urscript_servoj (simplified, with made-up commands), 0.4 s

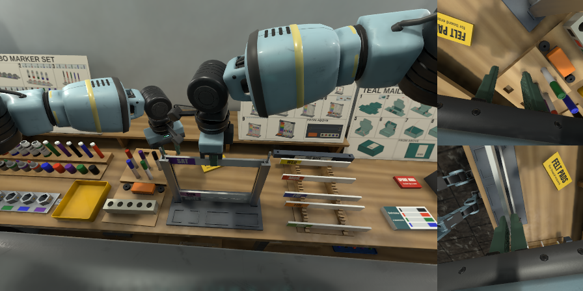R joints 122 5 -110 95 110 -71 -8, 396 37 254, 0 -1 -100, 100 1 0, 5. L joints 101 35 -106 90 90 -74 -93, 500 198 142, 0 0 -100, -54 84 0, 37. Torso joints 503. Base. Head 4 48. Camera 111 5 626, 67 5 -74, 7 -100 0
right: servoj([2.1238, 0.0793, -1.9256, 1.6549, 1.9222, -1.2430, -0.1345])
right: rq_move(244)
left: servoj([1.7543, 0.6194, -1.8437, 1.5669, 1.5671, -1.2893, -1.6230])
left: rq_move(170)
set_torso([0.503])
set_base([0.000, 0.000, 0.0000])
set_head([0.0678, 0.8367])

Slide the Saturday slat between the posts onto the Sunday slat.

right: servoj([1.9842, 0.0546, -2.0086, 1.6439, 1.7813, -1.1390, -0.0906])
right: rq_move(255)
